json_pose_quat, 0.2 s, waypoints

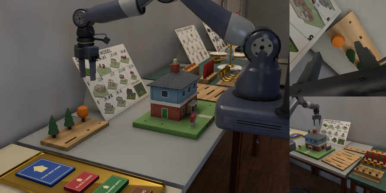R 687 121 205, 0 2 -100, -93 38 1, 64. Base. Camera -77 1117 509, 44 -85 -30, -89 -45 -1
{"arm": {"position": [0.687, 0.121, 0.205], "rotation": [0.004, -0.557, 0.830, 0.010], "gripper": 0.064}, "base": [0.000, 0.000, 0.000]}

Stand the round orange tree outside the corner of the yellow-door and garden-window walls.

{"arm": {"position": [0.707, 0.148, 0.125], "rotation": [0.006, -0.556, 0.831, 0.009]}, "base": [0.000, 0.001, 0.000]}
